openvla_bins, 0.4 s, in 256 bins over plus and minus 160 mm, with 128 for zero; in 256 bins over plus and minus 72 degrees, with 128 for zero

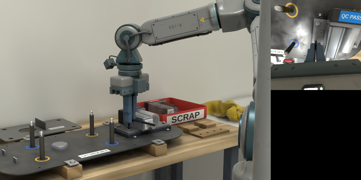R -15 77 1222, 0 98 18, 67 -14 73, 4. Camera 1192, 0 -98 -19

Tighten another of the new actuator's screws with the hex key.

128 129 128 128 128 128 45
